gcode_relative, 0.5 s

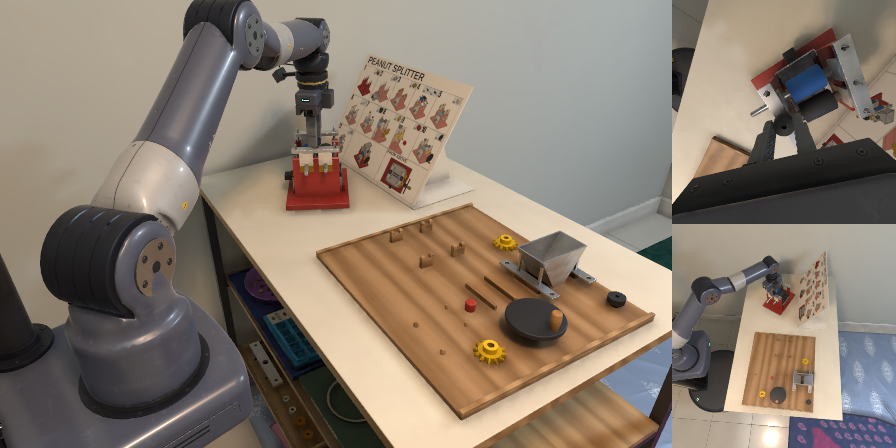R 612 337 1006, -1 1 -100, 80 60 0, 26. Base. Camera -42 -532 1423, 54 67 -51, 76 -65 -3

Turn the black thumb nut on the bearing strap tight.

G91 G1 X-0.1 Y0.0 Z0.0 A-0.4 B-0.2 C-57.4 S0.2
